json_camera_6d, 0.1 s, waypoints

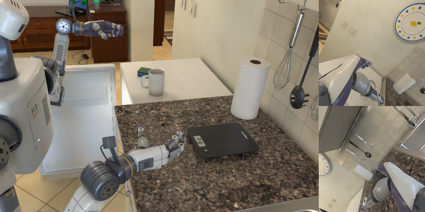R 4 71 815, 20 -54 81, 98 15 -15, 96, tips 15 -12 123, 21 106 124, 4 106 125, -13 107 122, -28 104 102. L -209 -332 1327, 84 48 -25, -50 52 -69, 96, tips 15 12 123, 21 -106 124, 4 -106 125, -13 -107 122, -28 -104 102. Base. Camera 1565, 5 -85 -53
{"right": {"position": [0.004, 0.071, 0.815], "rotation": [0.040, -0.825, -0.563, 0.978, 0.148, -0.147], "gripper": 0.096, "thumb": [0.015, -0.012, 0.123], "index": [0.021, 0.106, 0.124], "middle": [0.004, 0.106, 0.125], "ring": [-0.013, 0.107, 0.122], "little": [-0.028, 0.104, 0.102]}, "left": {"position": [-0.209, -0.332, 1.327], "rotation": [0.196, -0.708, -0.679, -0.500, 0.523, -0.690], "gripper": 0.096, "thumb": [0.015, 0.012, 0.123], "index": [0.021, -0.106, 0.124], "middle": [0.004, -0.106, 0.125], "ring": [-0.013, -0.107, 0.122], "little": [-0.028, -0.104, 0.102]}, "base": [0.000, 0.000, 0.000]}

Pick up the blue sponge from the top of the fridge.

{"right": {"position": [0.008, 0.084, 0.751], "rotation": [0.040, -0.825, -0.564, 0.978, 0.147, -0.146], "gripper": 0.096, "thumb": [0.015, -0.012, 0.123], "index": [0.021, 0.106, 0.124], "middle": [0.004, 0.106, 0.125], "ring": [-0.013, 0.107, 0.122], "little": [-0.028, 0.104, 0.102]}, "left": {"position": [-0.190, -0.358, 1.400], "rotation": [0.468, -0.550, -0.692, -0.414, 0.555, -0.722], "gripper": 0.096, "thumb": [0.015, 0.012, 0.123], "index": [0.021, -0.106, 0.124], "middle": [0.004, -0.106, 0.125], "ring": [-0.013, -0.107, 0.122], "little": [-0.028, -0.104, 0.102]}, "base": [0.000, 0.000, 0.000]}
